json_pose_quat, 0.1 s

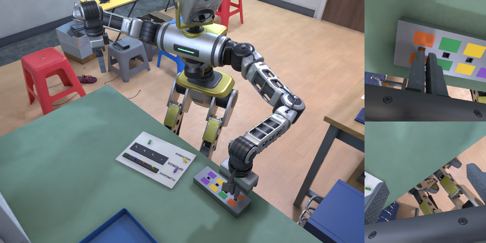R 325 -271 257, 0 0 -100, -68 -74 0, 110. L 506 399 65, -1 1 -100, -29 -96 0, 4. Base. Camera 1056 518 879, -64 -36 -68, -49 87 -1
{"right": {"position": [0.325, -0.271, 0.257], "rotation": [0.001, 0.932, -0.363, 0.001], "gripper": 0.110}, "left": {"position": [0.506, 0.399, 0.065], "rotation": [0.003, -0.989, 0.148, 0.006], "gripper": 0.004}, "base": [0.000, 0.000, 0.000]}

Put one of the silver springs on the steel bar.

{"right": {"position": [0.326, -0.271, 0.257]}, "left": {"position": [0.509, 0.367, 0.069], "rotation": [0.003, -0.988, 0.149, 0.031], "gripper": 0.006}}
